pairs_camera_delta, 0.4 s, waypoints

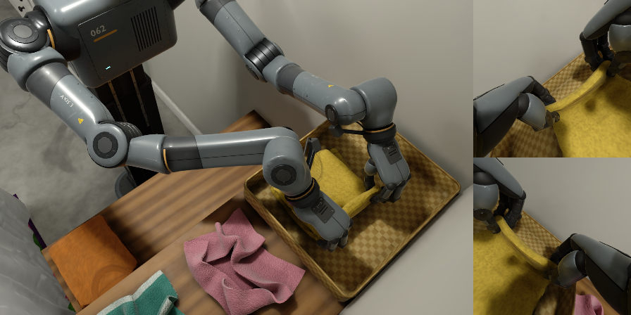R 192 155 786, 11 52 85, 73 53 -42, 3, tips 18 37 123, 24 56 125, 6 56 125, -13 49 121. L 305 79 835, -3 62 79, -53 -68 51, 3, tips 18 -38 123, 24 -57 125, 6 -58 125, -13 -51 121. Base. Camera 2010, 2 -49 -87

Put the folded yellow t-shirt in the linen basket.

R: position x=+10 y=+17 z=+2 rotation rx=+0.4 ry=-0.4 rz=+0.3 grip=-3 thumb thumb_x=+2 thumb_y=+22 thumb_z=-9 index index_x=-1 index_y=-14 index_z=-6 middle middle_x=+0 middle_y=-7 middle_z=-3 ring ring_x=+0 ring_y=+0 ring_z=+0 | L: position x=+10 y=+17 z=+2 rotation rx=+0.3 ry=-0.2 rz=+0.1 grip=-3 thumb thumb_x=+1 thumb_y=-19 thumb_z=-8 index index_x=-1 index_y=+15 index_z=-6 middle middle_x=+0 middle_y=+7 middle_z=-3 ring ring_x=+0 ring_y=+0 ring_z=+0 | base forward=+0 left=+0 turn_left=+0.0
